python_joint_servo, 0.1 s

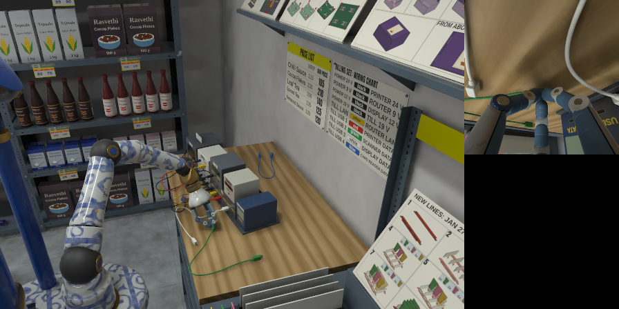R joints -63 45 -41 91 0 53 32, 531 194 878, 23 -41 -88, 97 4 23, 5, tips 0 -9 147, 7 4 147, -12 7 147. Torso joints 477. Base. Camera 119 -898 1790, 38 80 -46, 90 -43 -2
arm.servo_j([-1.103, 0.794, -0.713, 1.593, -0.004, 0.918, 0.567])
arm.gripper.move(0.005)
arm.move_thumb(0.000, -0.009, 0.147)
arm.move_index(0.007, 0.004, 0.147)
arm.move_middle(-0.012, 0.007, 0.147)
torso.move(0.477)
base.move(0.000, 0.000, 0.000)

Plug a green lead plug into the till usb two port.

arm.servo_j([-1.094, 0.797, -0.710, 1.598, -0.003, 0.904, 0.561])
arm.gripper.move(0.004)
arm.move_thumb(0.000, -0.008, 0.147)
arm.move_index(0.007, 0.004, 0.146)
arm.move_middle(-0.011, 0.006, 0.146)
